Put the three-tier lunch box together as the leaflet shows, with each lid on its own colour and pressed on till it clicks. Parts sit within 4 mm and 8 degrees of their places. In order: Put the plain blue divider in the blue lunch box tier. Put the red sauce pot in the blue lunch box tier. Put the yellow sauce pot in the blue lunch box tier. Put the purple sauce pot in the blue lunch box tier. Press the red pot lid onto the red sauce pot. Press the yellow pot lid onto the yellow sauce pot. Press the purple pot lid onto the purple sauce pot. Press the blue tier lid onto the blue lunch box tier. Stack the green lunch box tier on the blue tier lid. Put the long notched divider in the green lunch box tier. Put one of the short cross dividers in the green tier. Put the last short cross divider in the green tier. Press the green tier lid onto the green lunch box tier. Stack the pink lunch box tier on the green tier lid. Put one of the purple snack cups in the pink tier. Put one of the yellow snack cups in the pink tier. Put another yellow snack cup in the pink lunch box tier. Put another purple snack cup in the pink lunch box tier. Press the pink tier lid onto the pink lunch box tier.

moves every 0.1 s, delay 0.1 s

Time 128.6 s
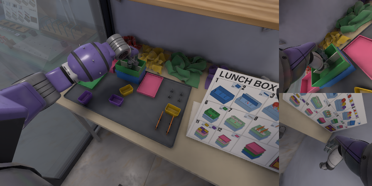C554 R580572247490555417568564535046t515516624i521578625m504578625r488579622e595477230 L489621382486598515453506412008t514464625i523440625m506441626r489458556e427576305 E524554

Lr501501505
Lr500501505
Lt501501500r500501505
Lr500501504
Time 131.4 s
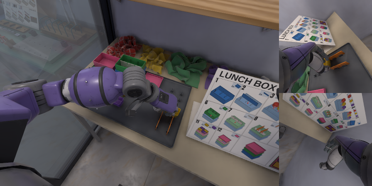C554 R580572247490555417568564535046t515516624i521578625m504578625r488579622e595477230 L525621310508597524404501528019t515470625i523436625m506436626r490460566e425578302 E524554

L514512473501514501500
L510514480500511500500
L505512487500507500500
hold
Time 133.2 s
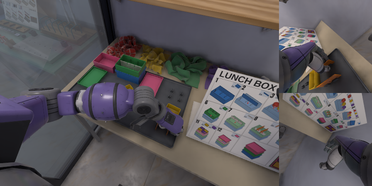C554 R580572247490555417568564535046t515516624i521578625m504578625r488579622e595477230 L529634300511597523411500545019t515470625i523436625m506436626r490460566e430583299 E524554

Lt500494500m500506500
Lt500494500i500505500m500506500
Lt500495500i500505500m500506500
Lt500494500i500505500m500506500
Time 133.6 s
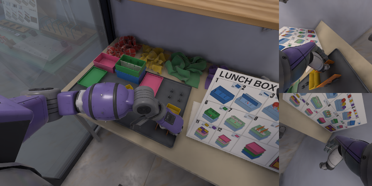C554 R580572247490555417568564535046t515516624i521578625m504578625r488579622e595477230 L529634300512597523411500545004t515462625i523442626m506444626r490460566e430583299 E524554

Li500505500
Lt500495498i500501499m500503498
L500500500t501489496i499504498m500505496r500500499
Lt501483493i499506497m500508495r500500497
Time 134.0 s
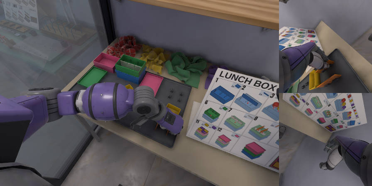C554 R580572247490555417568564535046t515516624i521578625m504578625r488579622e595477230 L529634300512597523411500545000t515460625i524446625m506446626r490460566e430583300 E524554

Lt502482493i498508497m499510495
L500498500r500500497
L500490500r500500497
L500481501
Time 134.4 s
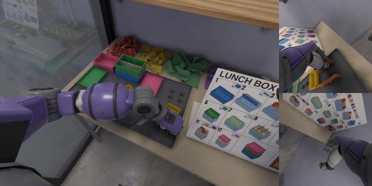C554 R580572247490555417568564535046t515516624i521578625m504578625r488579622e595477230 L529633300511597523411500545000t515459624i523446625m506446626r490460562e430582300 E524554

L498475503r500499497e498489510
L496473507
L492477515
L488483523m500509496r500499498
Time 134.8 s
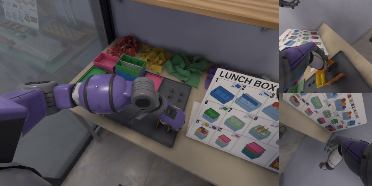C554 R580572247490555417568564535046t515516624i521578625m504578625r488579622e595477230 L528622303512597523410500545000t515459624i523446625m505447625r490459559e428577304 E524554

L485486530
L483487534
L480487539t501483493r500499499
L477487543
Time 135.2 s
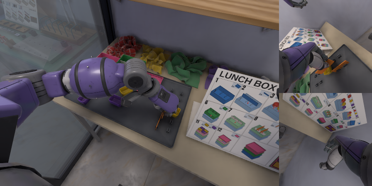C554 R580572247490555417568564535046t515516624i521578625m504578625r488579622e595477230 L521616316512597523411500545000t516459624i523446625m506447626r490458557e422569307 E524554

L476487545
L476488546
L477490545
L477490544
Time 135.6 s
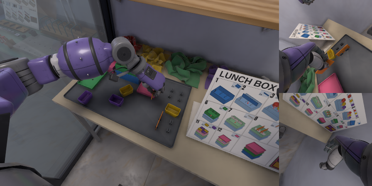C554 R580572247490555417568564535046t515516624i521578625m504578625r488579622e595477230 L511610336512597523411500545000t515459624i523446625m506447626r490457556e418563309 E524554

L477491544
L476491546
L477493544
L477493543
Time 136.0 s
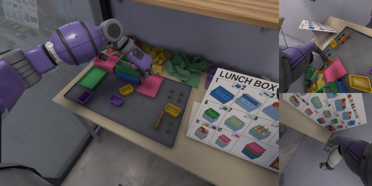C554 R580572247490555417568564535046t515516624i521578625m504578625r488579622e595477230 L501606356512597523411501545000t515459624i523446625m506447626r490457556e420560312 E524554

L479495540501499500500
L483499534
L487505526
L491508518
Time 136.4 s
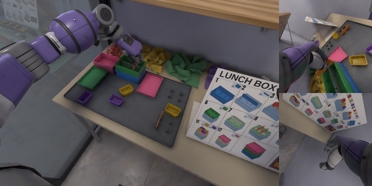C554 R580572247490555417568564535046t515516624i521578625m504578625r488579622e595477230 L492605372512597523410501544000t515459624i523446625m506447626r490457556e427558315 E524554

L495506509
hold
hold
L498502502495504497500
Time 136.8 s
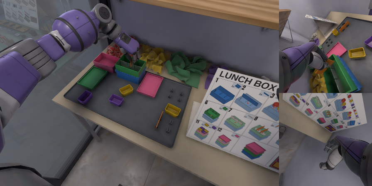C554 R580572247490555417568564535046t515516624i521578625m504578625r488579622e595477230 L491607376512597523410500544000t515459624i523446625m506447626r490457556e428558316 E524554

L497504504490508494500
L498505503491506493500
L498505501495502494500
L498504500497500495500
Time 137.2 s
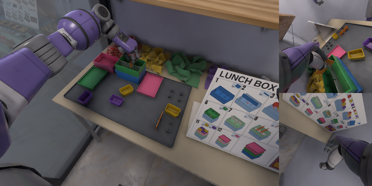C554 R580572247490555417568564535046t515516624i521578625m504578625r488579622e595477230 L490609376522597511415513550000t515459624i523446625m506447626r490457556e437557319 E524554

L498503501498499496500
L499503502498499496500
L499502502499500496500
L498504500502500494500
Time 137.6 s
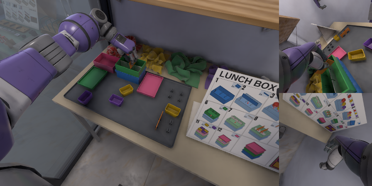C554 R580572247490555417568564535046t515516624i521578625m504578625r488579622e595477230 L490610377528596508415521549000t515459624i523446625m506447626r490457556e440558319 E524554

L497506498505500493500
L498505499504500495500
L499501500
hold
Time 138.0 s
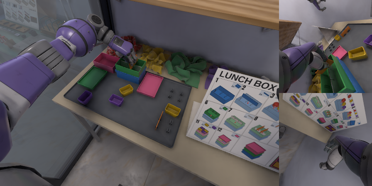C554 R580572247490555417568564535046t515516624i521578625m504578625r488579622e595477230 L489612377536593512417525550000t515459624i523446625m506447626r490457556e436561317 E524554

hold
L500502500
L501505499499500500500
L501505499
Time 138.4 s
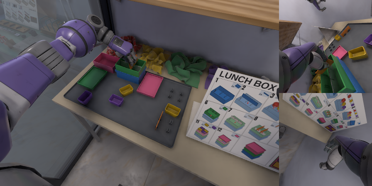C554 R580572247490555417568564535046t515516624i521578625m504578625r488579622e595477230 L489612377536593512417526550000t515459624i523446625m506447626r490457556e437561317 E524554

L500503500
L498501501
L498501501500500501500
L501501500502500506500
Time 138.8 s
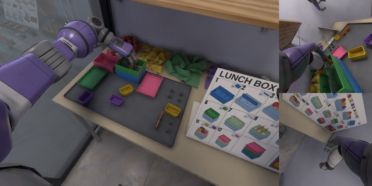C554 R580572247490555417568564535046t515516624i521578625m504578625r488579622e595477230 L489613377536593511417526550000t515459624i523446625m506447626r490457556e438561318 E524554

L504501499505500511500e487497498
L505501497507500513500
L506500497506500512500
L504501498503500507500
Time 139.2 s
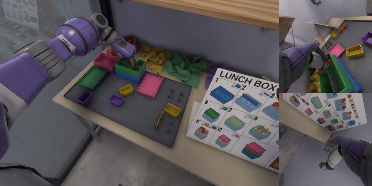C554 R580572247490555417568564535046t515516624i521578625m504578625r488579622e595477230 L490614376521596519415508551000t515459624i523446625m506447626r490457556e433560317 E524554

L502500499
hold
L500500500500500500500
hold
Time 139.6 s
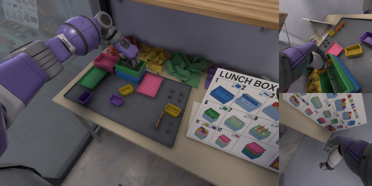C554 R580572247490555417568564535046t515516624i521578625m504578625r488579622e595477230 L490614376517596521414504551000t515459624i523446625m506447626r490457556e432560317 E524554

hold
L500502500500500499500
L499504500500500498500
L499505500
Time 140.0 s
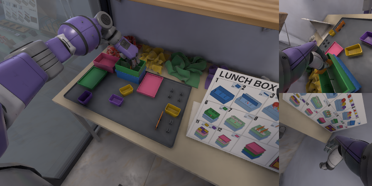C554 R580572247490555417568564535046t515516624i521578625m504578625r488579622e595477230 L490615376517596521414504551000t515459624i523446625m506447626r490457556e432560317 E524554

L500505500
L501505500
L500505500
hold
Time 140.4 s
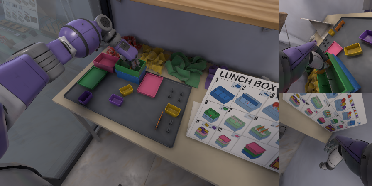C554 R580572247490555417568564535046t515516624i521578625m504578625r488579622e595477230 L490616376518596521414505551000t515459624i523446625m506447626r490457556e433561316 E524554

hold
L500503501
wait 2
L500500500
L500497500
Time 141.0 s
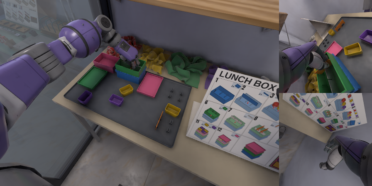C554 R580572247490555417568564535046t515516624i521578625m504578625r488579622e595477230 L490617376518596521414505552000t515459624i523446625m506447626r490457556e433561317 E524554

L500495501
L500493501
hold
hold
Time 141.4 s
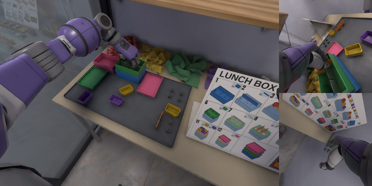C554 R580572247490555417568564535046t515516624i521578625m504578625r488579622e595477230 L490614376518596521414505551000t515459624i523446625m506447626r490457556e432560317 E524554

L500500500
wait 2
L500501499
L500502500
L500504500
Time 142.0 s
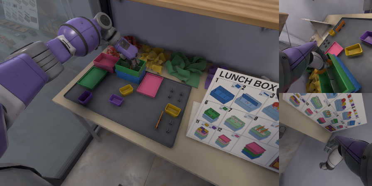C554 R580572247490555417568564535046t515516624i521578625m504578625r488579622e595477230 L490615376518596521414505551000t515459624i523446625m506447626r490457556e432560316 E524554

L500505500500501500500
L500505500
L500505500t501484494i499507497m499510495
hold
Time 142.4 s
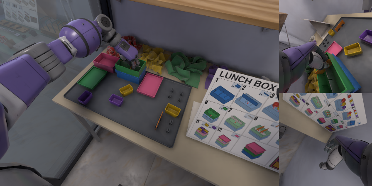C554 R580572247490555417568564535046t515516624i521578625m504578625r488579622e595477230 L490617376518596521415505552000t515459624i523446625m506447626r490457556e433561316 E524554

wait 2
L500500500
L500497500
L500494500
L500493500
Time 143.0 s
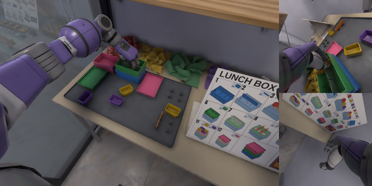C554 R580572247490555417568564535046t515516624i521578625m504578625r488579622e595477230 L490616376518596521415505552000t515459624i523446625m506447626r490457556e433560317 E524554

hold
hold
hold
hold
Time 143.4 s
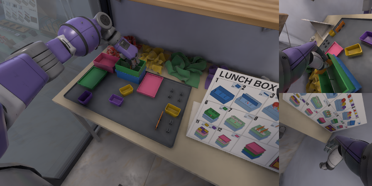C554 R580572247490555417568564535046t515516624i521578625m504578625r488579622e595477230 L490614376518596521415505552000t515459624i523446625m506447626r490457556e433560317 E524554

L499502500
L499504500
L500505500
L500505500
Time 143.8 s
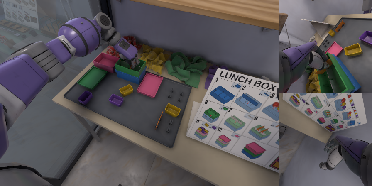C554 R580572247490555417568564535046t515516624i521578625m504578625r488579622e595477230 L490615376518596521415505552000t515459624i523446625m506447626r490457556e433561316 E524554

L500504500
L500503500
hold
hold
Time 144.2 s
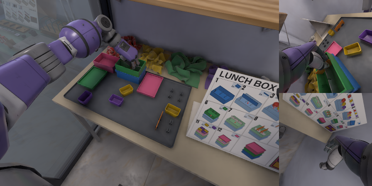C554 R580572247490555417568564535046t515516624i521578625m504578625r488579622e595477230 L490617376518596520415505552000t515459624i523446625m506447626r490457556e433561316 E524554

hold
L500503500
L500506500
L500508500
L500508500500500501500
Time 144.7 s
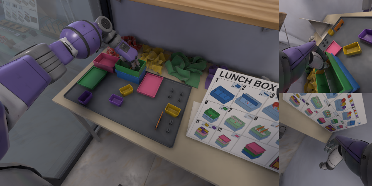C554 R580572247490555417568564535046t515516624i521578625m504578625r488579622e595477230 L490619376518596521415505552000t515459624i523446625m506447626r490457556e434562316 E524554

hold
Lt500487495i499505498m500507496
Lt500496499i500502500m500502499
Lt500501500i500499500m500499500
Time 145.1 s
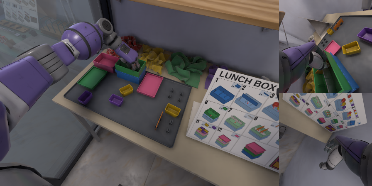C554 R580572247490555417568564535046t515516624i521578625m504578625r488579622e595477230 L490620376517596520415504552000t515459624i523446625m506447626r490457556e435562316 E524554

Lt500501500i500499500
Lt500502500i500498500m500498500
Lt500502500i500497500m500498500
Lt500506500i500493500m499493500r500501501
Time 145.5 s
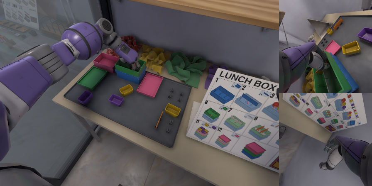C554 R580572247490555417568564535046t515516624i521578625m504578625r488579622e595477230 L490620376517596520415504552002t516462625i523444625m506445626r490457556e435562316 E524554

Lt500508500i500489500m500491500r500501505
L500500500i500489500r500501505
Li501491500r500501506
Lm500500499r500501505
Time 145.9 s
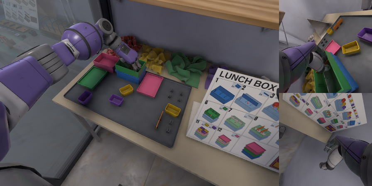C554 R580572247490555417568564535046t515516624i521578625m504578625r488579622e595477230 L490620376517596520415504552020t515469625i523433625m506436626r490458561e435562316 E524554

Lr500501504
Li500499500
Li500501500
Li500502500
Li500502500
Li500502500
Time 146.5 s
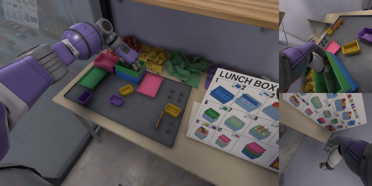C554 R580572247490555417568564535046t515516624i521578625m504578625r488579622e595477230 L490620376517596520415504552021t516470625i524432625m506437625r490460566e435562316 E524554

L500498500i500502500
L500490500i500502500
L500482499i500502500
L502478494i500502500
L506479487i500503500
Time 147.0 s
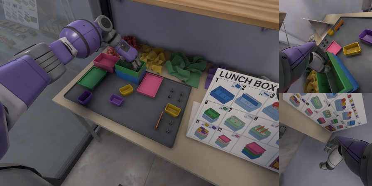C554 R580572247490555417568564535046t515516624i521578625m504578625r488579622e595477230 L490615375517596521415504552020t516470625i524434625m506437625r490460566e431560316 E524554

L509487479e479498493
L512496471500499500500
L515501463500498500500
L517504458
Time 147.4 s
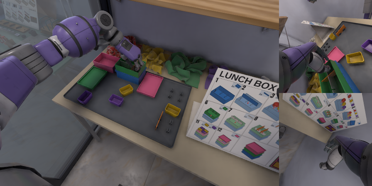C554 R580572247490555417568564535046t515516624i521578625m504578625r488579622e595477230 L495610365516596521414503551018t516470625i524437625m506437625r490460566e422561312 E524554

L518506454499499501500
L519507454500498501500
L519508454
L519509453500499500500
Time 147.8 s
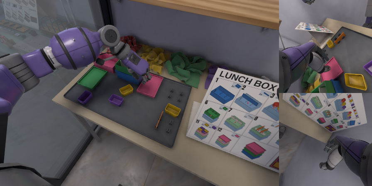C554 R580572247490555417568564535046t515516624i521578625m504578625r488579622e595477230 L503613345514596522413502549018t516470625i524437625m506437625r490460566e415563307 E524554

L519509454499499501500
L519510456499499501500
L519512456500498500500e502509495
L518513456
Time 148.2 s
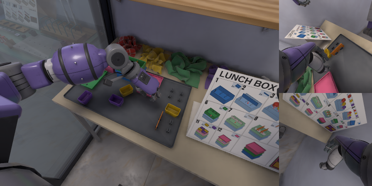C554 R580572247490555417568564535046t515516624i521578625m504578625r488579622e595477230 L511617324513597522412501547018t516470625i524437625m506437625r490460566e415567305 E524554

L515512462500499500500
L513514467500499501500
L510514477
L506514485
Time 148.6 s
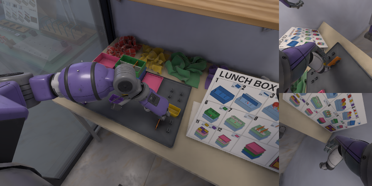C554 R580572247490555417568564535046t515516624i521578625m504578625r488579622e595477230 L517623309512597523411500545018t516470625i524437625m506437625r490460566e418574302 E524554

L503509492
hold
hold
hold
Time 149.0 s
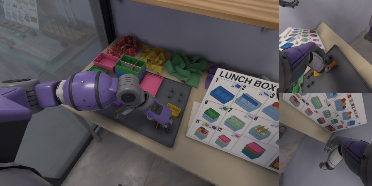C554 R580572247490555417568564535046t515516624i521578625m504578625r488579622e595477230 L518626306512597523411500545018t516470625i524437625m506437625r490460566e419575301 E524554

L500505500
L500510500
L500512499
L500512500
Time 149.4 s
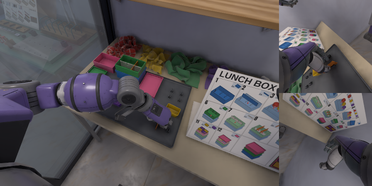C554 R580572247490555417568564535046t515516624i521578625m504578625r488579622e595477230 L518630306512597523411500545018t516470625i524437625m506437625r490460566e419576300 E524554

L500511500
L500509500
hold
L500502500
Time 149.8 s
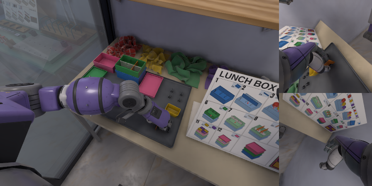C554 R580572247490555417568564535046t515516624i521578625m504578625r488579622e595477230 L518634306512597523411500545018t516470625i524437625m506437625r490460566e420578299 E524554

hold
Lt499494499i500504500m500504500
hold
Lt500495500i500504500m500504500
Lt500497500i500504500m500505500
